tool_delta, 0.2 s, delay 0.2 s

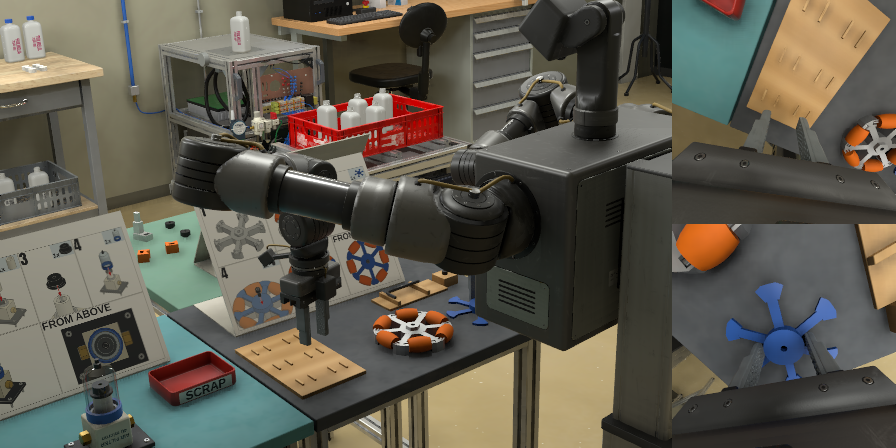R 256 843 1796, 0 100 0, -33 0 94, 57. L -76 765 1538, 0 100 0, 63 0 77, 37. Base. Camera 1697, -2 34 94, 100 5 0

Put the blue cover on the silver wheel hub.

R501500482500500500487 L500500500 B500500500
